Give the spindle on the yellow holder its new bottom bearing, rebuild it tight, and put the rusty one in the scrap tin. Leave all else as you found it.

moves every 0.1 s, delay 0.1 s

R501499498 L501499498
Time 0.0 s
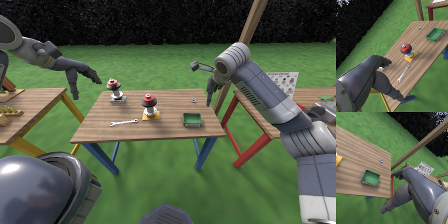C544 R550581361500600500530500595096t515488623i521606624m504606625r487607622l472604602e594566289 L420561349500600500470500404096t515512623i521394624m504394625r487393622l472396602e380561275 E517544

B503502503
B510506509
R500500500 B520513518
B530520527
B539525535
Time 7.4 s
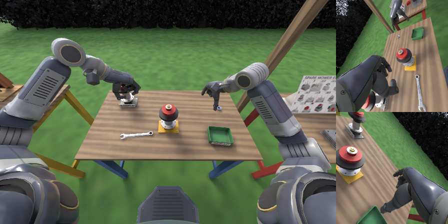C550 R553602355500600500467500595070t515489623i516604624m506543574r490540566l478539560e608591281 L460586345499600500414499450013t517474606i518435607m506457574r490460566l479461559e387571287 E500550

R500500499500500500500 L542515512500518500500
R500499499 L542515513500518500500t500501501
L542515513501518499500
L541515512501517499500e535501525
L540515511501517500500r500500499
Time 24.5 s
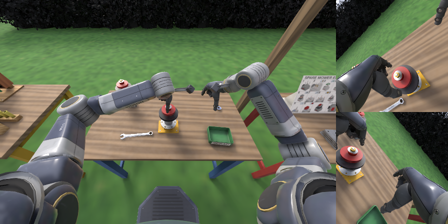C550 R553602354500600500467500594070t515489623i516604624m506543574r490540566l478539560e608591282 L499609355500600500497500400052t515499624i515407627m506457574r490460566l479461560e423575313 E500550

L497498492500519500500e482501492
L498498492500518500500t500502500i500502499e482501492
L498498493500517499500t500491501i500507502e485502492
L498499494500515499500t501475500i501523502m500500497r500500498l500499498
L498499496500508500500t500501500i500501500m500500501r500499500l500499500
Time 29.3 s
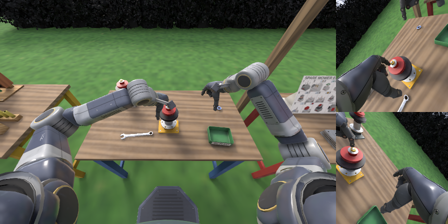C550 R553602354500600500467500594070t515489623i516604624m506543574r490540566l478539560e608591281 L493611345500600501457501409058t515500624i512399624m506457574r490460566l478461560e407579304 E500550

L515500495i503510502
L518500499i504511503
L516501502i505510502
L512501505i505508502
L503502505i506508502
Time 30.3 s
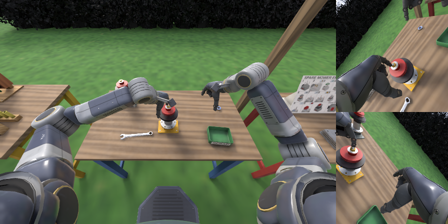C550 R553602354500600500467500594070t515489623i516604624m506543574r490540566l478539560e608591281 L493611348500600502458502409055t515500624i517404625m506457574r490460566l478461560e407579304 E500550

L506502485i501509501
L512501487i502512502
L516501492i504513502
L518501497i507514502
L516501502
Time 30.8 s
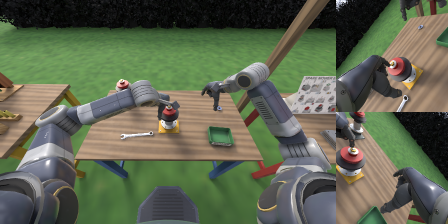C551 R553602354500600500467500594070t515489623i516604624m506543574r490540566l478539560e609591281 L495611345499600502461501408055t515500624i511404624m506457574r490460566l478461560e410579305 E500550

L512502504i508510502
L505502503i509509502
L496502501
L492503496i508504501
L492503491e489502493
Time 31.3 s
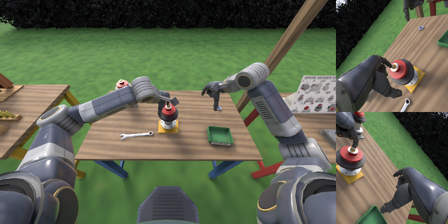C550 R553602354500600500467500594070t515489623i516604624m506543574r490540566l478539560e608591281 L494611349500600502459501409052t515500624i517410626m506457574r490460566l478461560e410579306 E500550

L495503486i504504501e492500495
L500502483
L507502483i502511502
L513501486i502516503
L516501490i502519503
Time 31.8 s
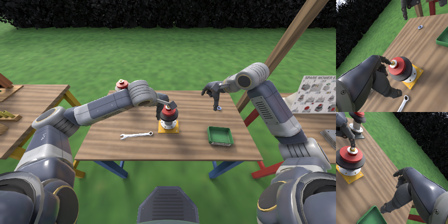C551 R553602354500600500467500594070t515489623i516604624m506543574r490540566l478539560e608591281 L494611345500600502459501409059t515500624i516397624m506457574r490460566l478461560e407579303 E500550

L517501495i504521504
L514501501i506521503
L509502504i508520503
L502503504i509516502
L496503501
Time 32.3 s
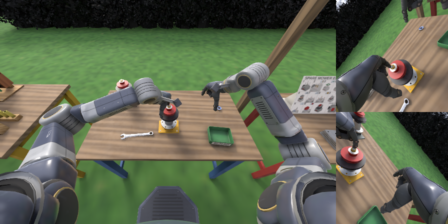C550 R553602354500600500467500594070t515489623i516604624m506543574r490540566l478539560e609591281 L497611348500600502460502408052t515500624i513410626m506457574r490460566l478461560e412579307 E500550

L492503495i507509501
L491503490i505508501e489501493
L494503485i503508501e492500495
L499503482i501511501e497501498
L507502483i501514501
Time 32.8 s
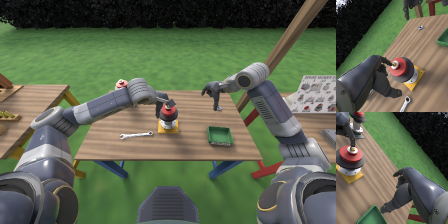C551 R553602354500600500467500594070t515489623i516604624m506543574r490540566l478539560e608591281 L492611347500600502458502409056t515500624i518403626m506457574r490460566l478461560e407579303 E500550

L514502485i502515501
L515500496i499499500
L512500505i496491499
L506500511i496490499
L500500513i498493499
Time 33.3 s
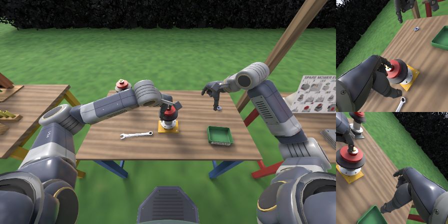C550 R553601354500600500467500594070t515489623i516604624m506543574r490540566l478539560e608591282 L498611345500600500457500410052t515500624i517411626m506457574r490460566l478461560e410579307 E500550

L499499512
L499499512i498493499
L497499510i497495499
L496499506i498498499
L497499502i500501500
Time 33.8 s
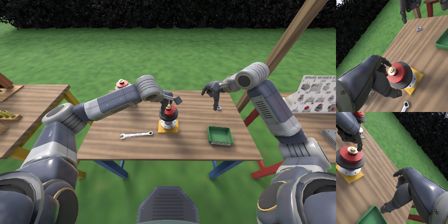C550 R553602354500600500467500594070t515489623i516604624m506543574r490540566l478539560e608591282 L498611351500600500457500410055t515500624i515404625m506457574r490460566l478461560e413579308 E500550

hold
hold
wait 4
L500500499
hold
hold
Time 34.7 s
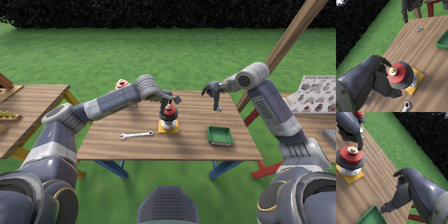C550 R553602354500600500467500594070t515489623i516604624m506543574r490540566l478539560e608591282 L498611351500600500457500410054t515500624i515406625m506457574r490460566l478461560e412579308 E500550

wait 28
L499493499e498494501
L499487499
L500484499
L500486498
hold
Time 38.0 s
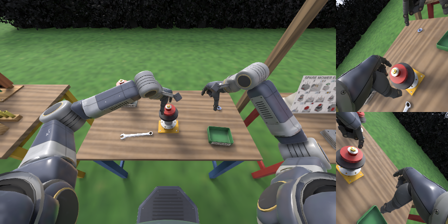C550 R553602354500600500467500594070t515489623i516604624m506543574r490540566l478539560e608591282 L498607351500600500457500410054t515500624i515406625m506457574r490460566l478461560e413576308 E500550

L499497499
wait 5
Lt500501500i500499500
Lt500504500i500496500
Lt500508500i500492499
Lt500510499i500491498
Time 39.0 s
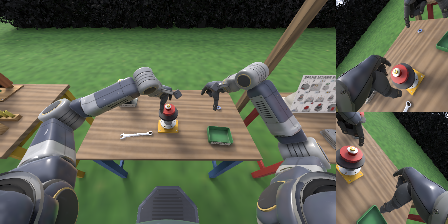C550 R553602354500600500467500594070t515489623i516604624m506543574r490540566l478539560e608591282 L498605351500600500457500410059t515503624i515402625m506457574r490460566l478461560e413575309 E500550

hold
hold
hold
hold
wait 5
L500500500500508500500t500489501i500514502
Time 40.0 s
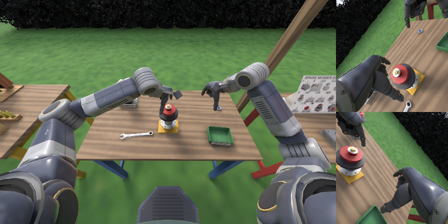C550 R553602354500600500467500594070t515489623i516604624m506543574r490540566l478539560e608591282 L498605351500600500457500410071t515512623i515395623m506457574r490460566l478461560e413575309 E500550

L501501502500516500500t500484501i500518497
L501502503500518499500t500486499i500516495
L501502502500518499500t500490494i501513484e496502497
L501502502500518500500t500489486i501511486
L501502502501518500500t500490484i501510490
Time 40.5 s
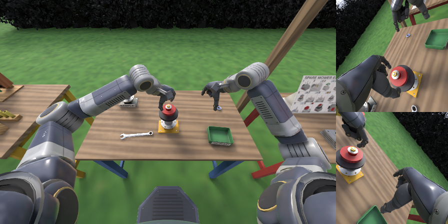C550 R553602354500600500467500594070t515489623i516604624m506543574r490540566l478539560e608591282 L499606353500600500433500426040t515493621i516420614m506457574r490460566l478461560e411577307 E500550

L501502502501518500500t501490488i501510497
L501501502500518500500t502489494i501505499
L501501502500518500500t502490498i501505500
L501502503500518500500t500497499i500503500
L501502502500518500500t499500500i500503500e506500503
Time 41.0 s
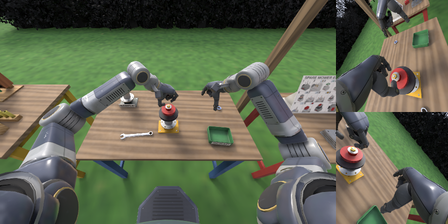C550 R553602354500600500467500594070t515489623i516604624m506543574r490540566l478539560e608591282 L500607355500600500412500452017t517476606i517431608m506457574r490460566l478461560e411578307 E500550

L501502502500519500500t500501500
L501502502500519500500t500497500
L501502502500518500500t500499500i500502500
L501501502501518500500t500493498i501508497m500500498r500500498l501500498
L501501502501518500500t500498499i500502499m500500499r499500500l501500500
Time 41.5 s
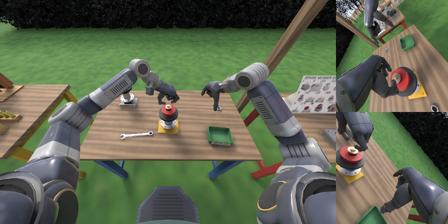C550 R553602354500600500467500594070t515489623i516604624m506543574r490540566l478539560e608591281 L501609356500600500401500485015t517475606i517434607m506457574r490460566l478461560e416579309 E500550

L501502502500517500500t501499501i500498501m500500501r500500501
L501501502500515500500r500500501l500500501
L500500501500509500500t500501501m500500501
hold
hold
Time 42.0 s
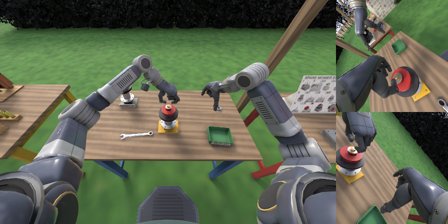C550 R553602354500600500467500594070t515489623i516604624m506543574r490540566l478539560e608591281 L501610358500600500401500510013t517473607i518433608m506457575r490460566l479461560e422578312 E500550

hold
hold
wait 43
L499502499500494500500e495500498
L499505499500488500500
L499506499500486500500
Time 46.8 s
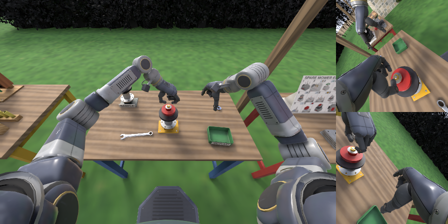C550 R553602354500600500467500594070t515489623i516604624m506543574r490540566l478539560e608591281 L501611358500600500400500504013t517473606i518433608m506457575r490460566l479461560e421578312 E500550

L499507499500487499500
L499509498500492499500
L499510498
L500506499
L500502499
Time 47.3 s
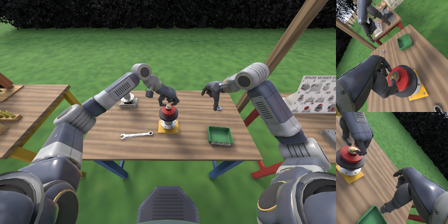C550 R553602354500600500467500594070t515489623i516604624m506543574r490540566l478539560e608591281 L501615358500600500401500489013t517473606i518433608m506457575r490460566l479461560e418582309 E500550

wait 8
Lt500499500i500501500
L499501499t500495500i500505500
L499502499
L499502499i500505500
Li501505500
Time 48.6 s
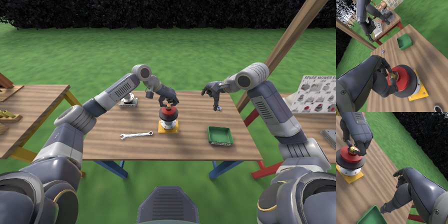C550 R553602354500600500467500594070t515489623i516604624m506543574r490540566l478539560e608591281 L501616358500600500401500489008t517470607i518437608m506457574r490460566l479461560e418583309 E500550

Lt500503500i501505500
Lt501498498i501504497l500500499
Lt502487493i503513491m500500497r500500498l500500498
Lt503477488i505521485r500500497l501500497
Lt503476486i504523483m500500497r500500497
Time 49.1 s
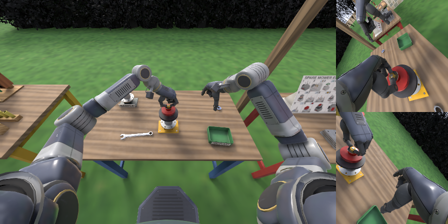C550 R553602354500600500467500594070t515489623i516604624m506543574r490540566l478539560e608591281 L501616358500600500401500489005t518469606i519440608m506457574r490460566l479461559e418583309 E500550

Lt502475485i503525482m500500497r500500497l501499497
Lm500500497r500500497
Lt503475484m500500497r500500497l500500498
Li506526480m500500497r500500497l500500498
hold
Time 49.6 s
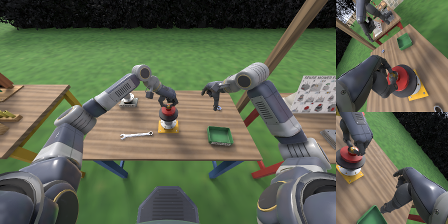C550 R553602354500600500467500594070t515489623i516604624m506543574r490540566l478539560e608591282 L501616358500600500401500489004t518467607i519440609m506457569r490460561l479460555e418583309 E500550

Lm500500497r500499497l500499498
hold
hold
L500500499501493500500t502475483m500499498r500499499l500499499e495497499
L499500499501483500500
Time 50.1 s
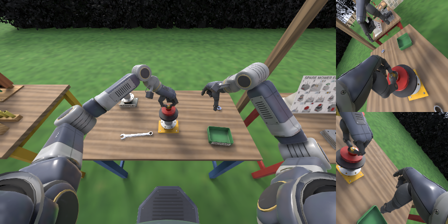C550 R553602354500600500467500594070t515489623i516604624m506543574r490540566l478539560e608591282 L501616358500600500401500489004t519467607i518440609m506457565r490459557l479460552e418583309 E500550

L499500499500477500500
L499500499500475500500m500499499r499499499l500499499
L499500499500475500500
L499500499500475500500
L499500499500475500500e497496500
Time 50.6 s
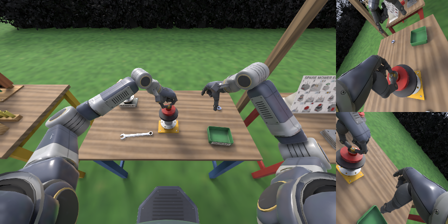C550 R553602354500600500467500594070t515489623i516604624m506543574r490540566l478539560e608591282 L501616358500600500413500451005t519467607i518440609m506455563r490458556l478458551e413582307 E500550

L499500499500475500500
L499500499500474500500
L499500499500474500500
L499500499500475500500
L499500499500475500500e510498506
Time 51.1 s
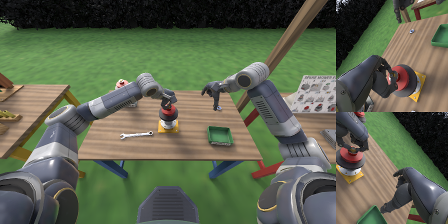C550 R553601354500600500467500594070t515489623i516604624m506543574r490540566l478539560e608591282 L500616358500600500445500416005t519467607i518440609m506455563r490458556l478458551e414581308 E500550

L499500499500475499500
L499500499500475500500
L499501498500475500500e520496509
L499501498500475500500
L499501498500475500500t500475483r500499500
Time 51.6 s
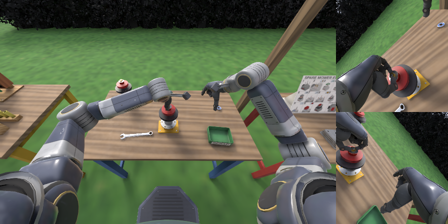C550 R553602354500600500467500594070t515489623i516604624m506543574r490540566l478539560e608591282 L500616358500600500489500401005t519467607i518440609m506455563r490458556l478458551e422580312 E500550

L499501498500475500500
L499501498500481500500
hold
L498501498499498500500
hold
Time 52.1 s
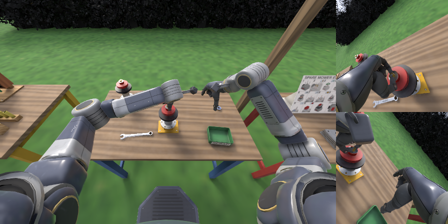C550 R552602354500600500467500594070t515489623i516604624m506543574r490540566l478539560e607591282 L500616357500600501525501403005t517467607i518440609m506455563r490457556l478458551e431580314 E500550

hold
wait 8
Lt503476483i506526481
Lt503479490i504520490
Lt502494506i500504508m500501503r500500501
L498501498t498519518i496476518m500501506r500501502l500501501
